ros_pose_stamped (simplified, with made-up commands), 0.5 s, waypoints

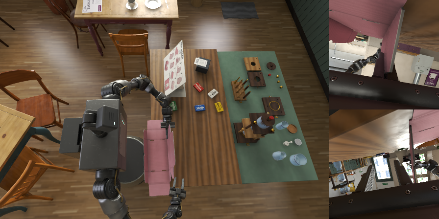R 474 -241 851, 25 90 -35, -96 27 0, 44. L 414 77 851, -1 -95 -32, 100 -1 -1, 3. Base. Camera 308 -255 2249, 6 38 -92, 100 -6 4
right_pose: {position: {x: 0.4742, y: -0.2407, z: 0.8511}, orientation: {x: -0.497, y: 0.655, z: 0.345, w: 0.453}}
right_gripper: {position: 0.0445}
left_pose: {position: {x: 0.4144, y: 0.0773, z: 0.8507}, orientation: {x: 0.573, y: 0.574, z: -0.419, w: 0.408}}
left_gripper: {position: 0.0030}
base: {forward: 0.0000, left: 0.0000, turn_left: 0.000}

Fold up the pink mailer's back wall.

right_pose: {position: {x: 0.4682, y: -0.2391, z: 0.8331}, orientation: {x: -0.494, y: 0.654, z: 0.346, w: 0.456}}
left_pose: {position: {x: 0.4158, y: 0.0781, z: 0.8465}, orientation: {x: 0.576, y: 0.574, z: -0.413, w: 0.410}}
left_gripper: {position: 0.0002}
base: {forward: 0.0000, left: 0.0000, turn_left: -0.001}
